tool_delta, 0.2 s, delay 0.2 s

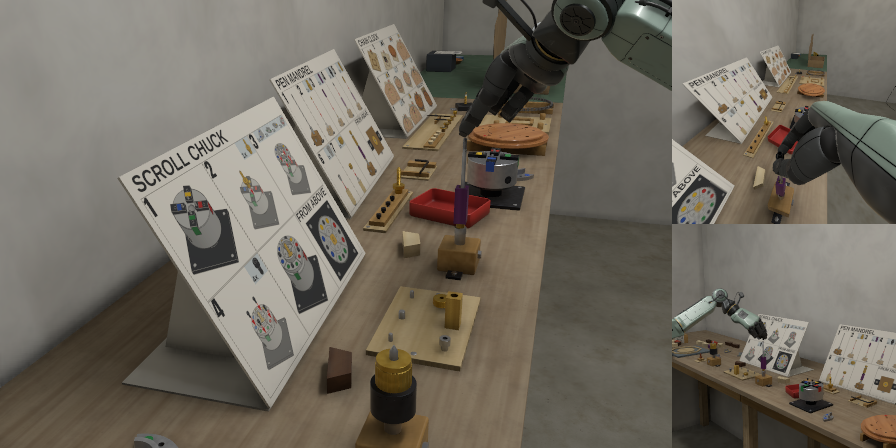R 193 231 944, -53 83 18, 33 0 95, 1, tips 19 42 149, 22 71 150, 8 54 77, -14 51 69. Base. Camera 468, -1 38 92, 100 2 0

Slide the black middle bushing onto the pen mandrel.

R495500508500500500499t501507498i501494498m500500500r500500500 B500500500
